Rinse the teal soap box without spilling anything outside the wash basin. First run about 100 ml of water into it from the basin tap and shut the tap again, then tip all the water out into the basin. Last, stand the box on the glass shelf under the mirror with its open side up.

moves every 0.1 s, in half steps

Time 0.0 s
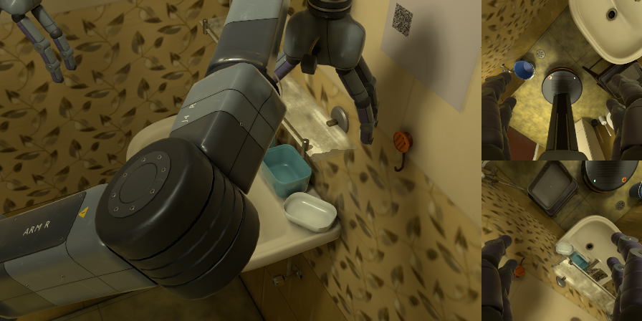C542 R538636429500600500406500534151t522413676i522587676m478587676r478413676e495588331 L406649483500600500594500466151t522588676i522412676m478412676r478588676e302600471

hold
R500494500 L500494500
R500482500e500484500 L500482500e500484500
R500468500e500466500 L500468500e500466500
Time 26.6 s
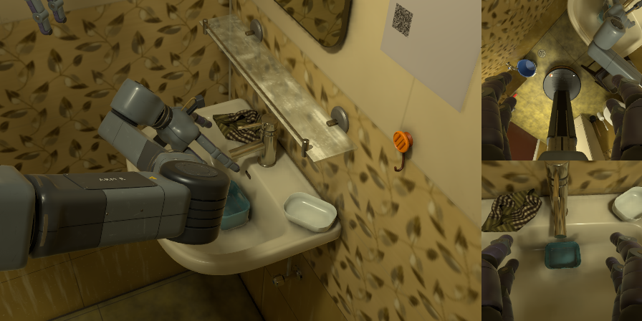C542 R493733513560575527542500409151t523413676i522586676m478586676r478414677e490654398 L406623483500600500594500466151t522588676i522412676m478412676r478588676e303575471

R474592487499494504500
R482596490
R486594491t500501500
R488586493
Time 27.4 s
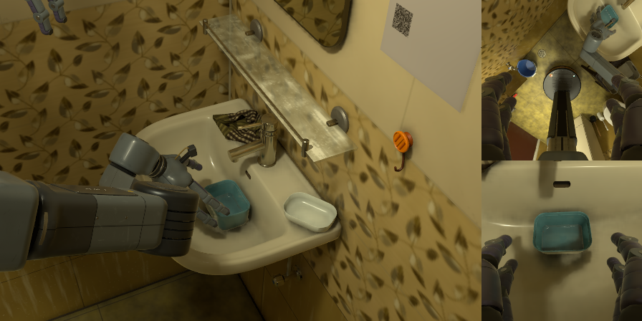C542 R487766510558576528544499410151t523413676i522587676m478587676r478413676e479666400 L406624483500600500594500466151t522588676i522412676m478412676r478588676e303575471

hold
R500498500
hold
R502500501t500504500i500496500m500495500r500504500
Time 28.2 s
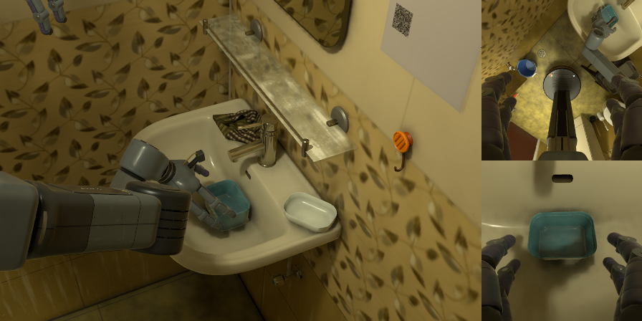C542 R493773512557577528545499411142t522419676i522580676m478579676r478419677e476667402 L406624483500600500594500466151t522588676i522412676m478412676r478588676e303575471

R531540515t500503500i500496500m500495500r500503500
R528538513t500503500i500496500m500495500r500503500
R521532509t500503500i500496500m500495500r500503500
R515522507t500503500i500496500m500495500r500503499
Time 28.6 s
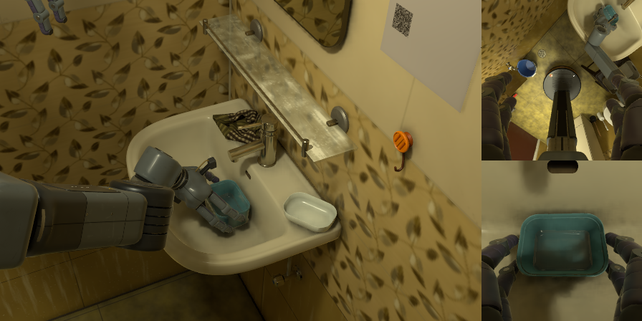C542 R498780515556578529545500411132t522423676i522575676m478573676r478423677e468670406 L406624483500600500594500466151t522588676i522412676m478412676r478588676e303575471

R507512503t500503500i500496500m500495500r500503499
R503504500t500503500i500496500m500495500r500503500
Rt500503500i500496500m500495500r500504500
Rt500503500i500496500m500499500r500505500
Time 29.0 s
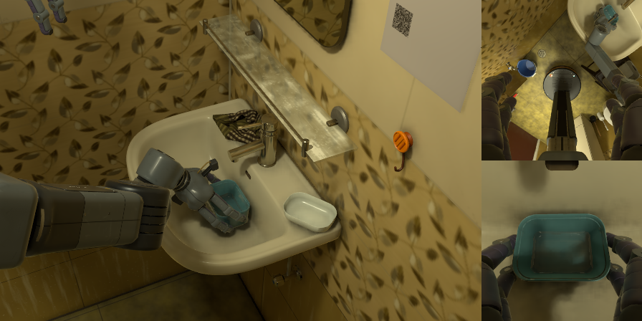C542 R499781515556578529546500411124t522427676i522571676m478568676r478427676e466671406 L407624483500600500594500466151t522588676i522412676m478412676r478588676e303575471

Rt500503500i500496500m500501500
Rt500499500i500501500r500504500
Rr500505500
hold
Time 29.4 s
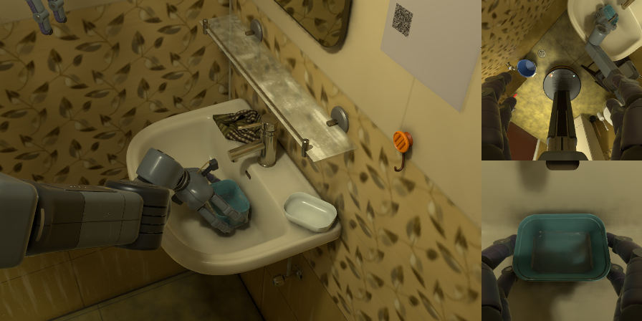C542 R499781515556578529546500411126t522427676i522572676m478569676r478432676e466671406 L406624483500600500594500466151t522588676i522412676m478412676r478588676e303575471

Rt500505500i500494501m500494501r500505501
Rt500512501i500484502m500484502r500514502
Rt500518501i500474501m500474501r500524501
Rt500518501i500473501m500473500r500526501
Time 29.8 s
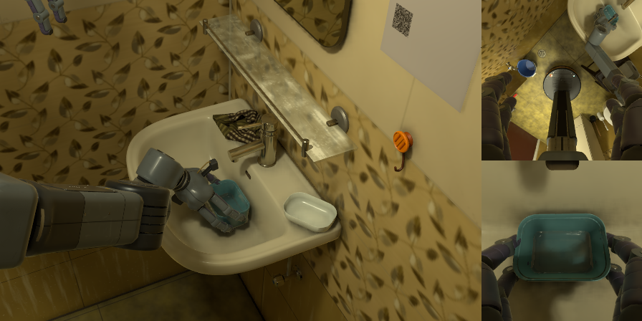C542 R499781515556578529546500411120t523430676i522569676m478567676r478433676e466671406 L406624483500600500594500466151t522588676i522412676m478412676r478588676e303575471

R499498502
R492488506503504505500
R483478512508506512500
R478472518510508516500
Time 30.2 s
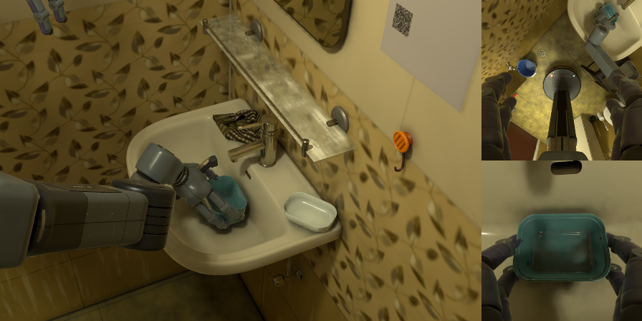C542 R496779517552580530543506410119t523430676i522569676m478567676r478433676e469670406 L406624484500600500594500466151t522588676i522412676m478412676r478588676e303575471

R475474521513510519500
R477478525515512520500
R483484525518512520500
R481486526519512521500
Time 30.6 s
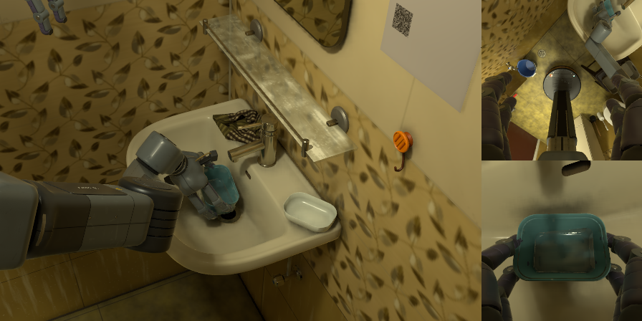C542 R491774523543583536532524408119t523430676i522569676m478567676r478433676e471669405 L406624483500600500594500466151t522588676i522412676m478412676r478588676e303575471

R487486523518512520500
R486484520518512520500
R486486520518510520500
R488488518517510517500
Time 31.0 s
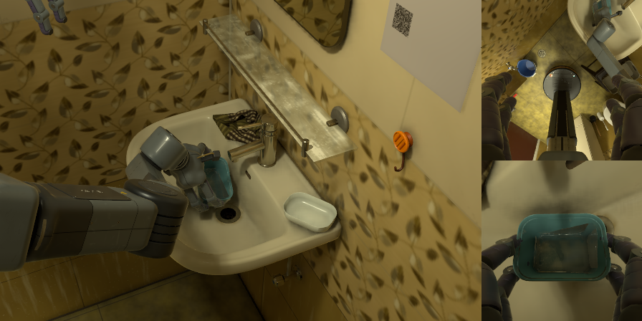C542 R488772528534583544519540410119t523431676i522569676m478567676r478433676e473669403 L407624483500600500594500466151t522588676i522412676m478412676r478588676e303575471

R486488517517510517500
R489490514516508515500
R494492511513506513500
R499494507510506510500
